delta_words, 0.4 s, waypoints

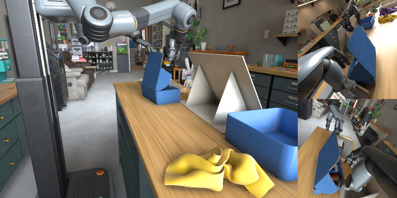R 106 55 939, -19 97 13, 14 -10 98, 47, tips 17 15 123, 26 79 124, 6 78 125, -15 79 121. L -24 77 1172, 1 98 -20, -86 11 50, 47, tips 17 -15 124, 26 -78 125, 6 -79 124, -13 -40 66. Base. Camera 1096, 0 27 96, 100 1 0

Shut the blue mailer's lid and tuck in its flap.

R left 13 down 55 near 1 tipaway 1 ccw 7 tipleft 2 open 1t500500500i500500500m500500500r500499500 L right 22 down 34 near 26 tipnear 1 cw 2 tipleft 4 close 1t500500500i500500500r500500499 B500500500
